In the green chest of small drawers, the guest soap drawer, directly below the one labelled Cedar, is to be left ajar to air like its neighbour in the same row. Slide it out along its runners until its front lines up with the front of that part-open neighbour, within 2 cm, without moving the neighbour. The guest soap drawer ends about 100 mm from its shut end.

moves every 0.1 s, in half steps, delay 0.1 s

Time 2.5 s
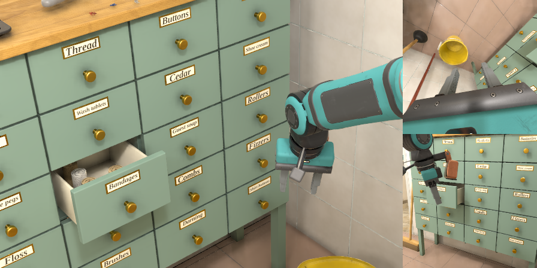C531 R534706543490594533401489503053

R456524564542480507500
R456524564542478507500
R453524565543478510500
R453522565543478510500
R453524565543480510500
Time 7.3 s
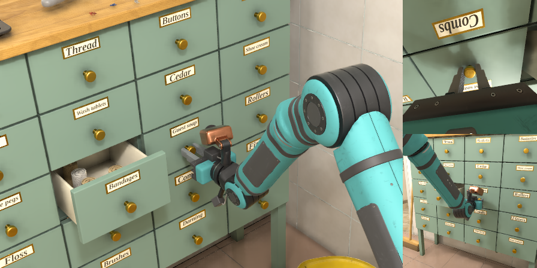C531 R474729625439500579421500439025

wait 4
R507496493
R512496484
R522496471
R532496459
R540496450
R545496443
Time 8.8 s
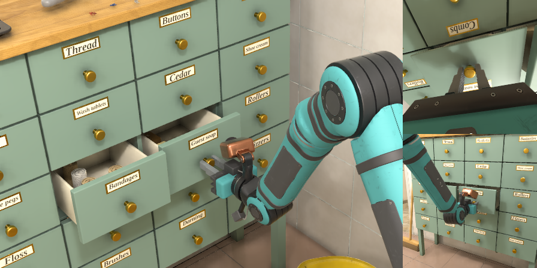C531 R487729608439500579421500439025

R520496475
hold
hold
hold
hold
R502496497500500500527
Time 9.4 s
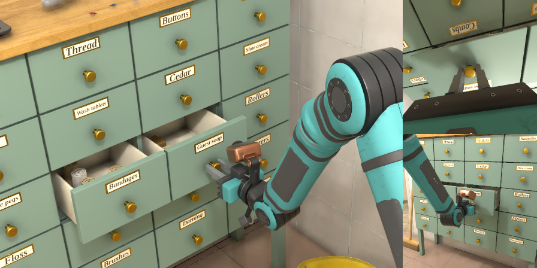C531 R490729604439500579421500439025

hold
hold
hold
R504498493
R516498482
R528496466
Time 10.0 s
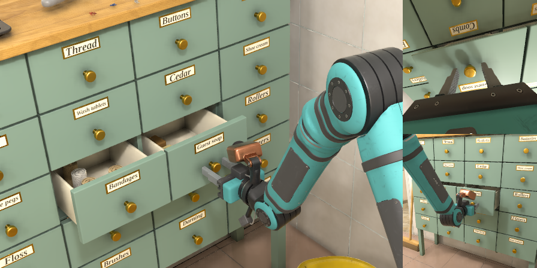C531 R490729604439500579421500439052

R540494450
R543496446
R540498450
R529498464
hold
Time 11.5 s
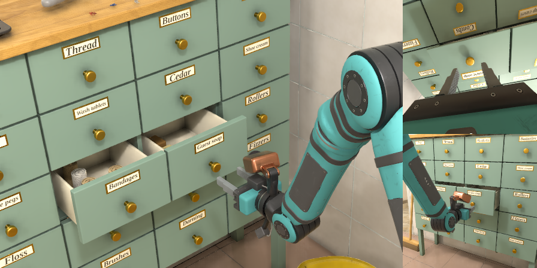C531 R499729592439500579421500439052

done
